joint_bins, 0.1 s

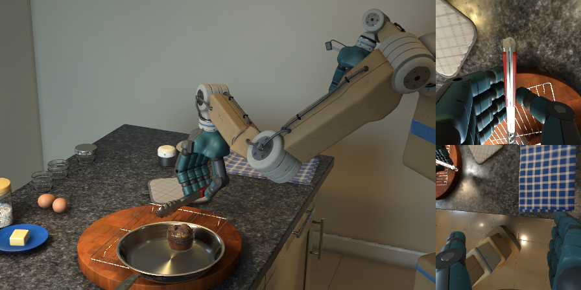R joints 55 1 70 35 -111 73, 622 7 281, -1 42 -91, 73 -62 -30, 156, tips 0 -96 181, 43 93 184, 14 93 184, -14 93 184, -43 93 184. L joints 22 40 80 34 -102 23, 519 503 113, 3 8 -100, -91 -41 -6, 13, tips 0 25 178, 43 -14 183, 14 -14 183, -14 -14 183, -43 -14 183. Torso joints 732. Camera -1079 1159 908, 86 -37 -36, -39 -92 2

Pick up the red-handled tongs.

128 128 128 128 128 128 255 128 128 128 128 128 128 128 128 128 128 128 128 128 128 128 122 135 139 141 128 135 0 128 127 127 128 128 128 128 128 128 128 128 128 128 128 128 128
